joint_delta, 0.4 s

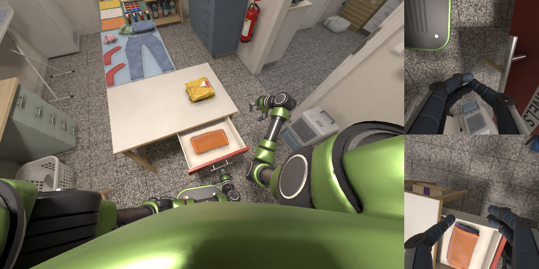R joints 32 11 105 37 -87 123, 539 -420 932, 14 -3 -99, -85 -51 -11, 59, tips 0 -38 146, 12 37 147, -12 38 147. L joints -89 3 72 -63 -80 -70, 237 -177 712, 37 -11 -92, 93 7 37, 0, tips 0 3 145, 12 -5 146, -12 -5 146. Torso joints 648. Base. Head -9 63. Camera 95 -12 1634, 45 -7 -89, -15 -99 0

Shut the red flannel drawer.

R500500500500500500501t500500500i500500500m500500500 L520498493481516498500t500500499i500501500m500500500 B500500500
